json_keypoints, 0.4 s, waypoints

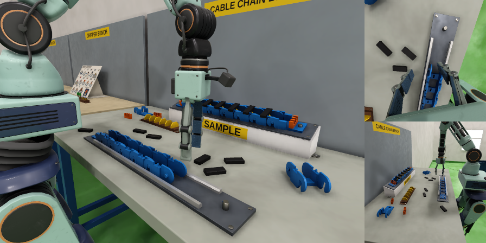R 281 -310 90, 0 0 -100, -91 -42 0, 76. Base. Camera -79 -625 282, 69 67 -26, 70 -71 2
{"arm": {"points": [281.4, -309.3, 210.1, 325.0, -289.5, 90.1, 237.9, -329.6, 90.1]}, "base": [0.0, 0.0, 0.000]}

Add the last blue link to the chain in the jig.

{"arm": {"points": [338.8, -375.9, 210.6, 365.2, -335.6, 90.7, 314.0, -416.7, 90.6]}, "base": [0.0, 0.2, 0.000]}
